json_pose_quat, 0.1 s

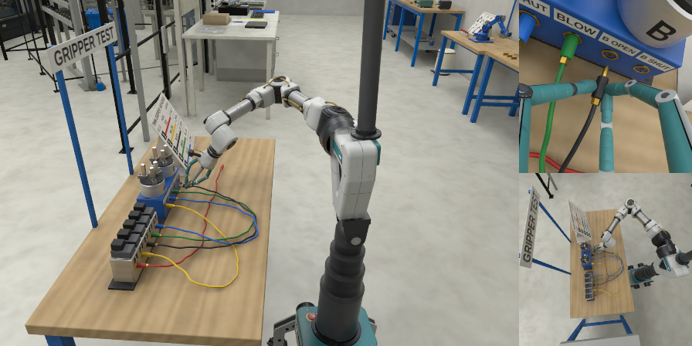R 589 -371 57, 56 -20 -80, -27 -96 6, 5, tips 0 -18 197, 5 2 200, -2 3 199. Base. Camera 386 1064 917, -6 -87 -49, -100 6 1
{"arm": {"position": [0.589, -0.371, 0.057], "rotation": [0.069, 0.942, -0.119, 0.305], "gripper": 0.005, "thumb": [0.000, -0.018, 0.197], "index": [0.005, 0.002, 0.200], "middle": [-0.002, 0.003, 0.199]}, "base": [0.000, 0.000, 0.000]}

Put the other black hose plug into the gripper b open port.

{"arm": {"position": [0.601, -0.371, 0.059], "rotation": [0.069, 0.944, -0.112, 0.304], "gripper": 0.049, "thumb": [0.000, 0.009, 0.187], "index": [-0.036, -0.021, 0.174], "middle": [0.036, -0.021, 0.174]}}
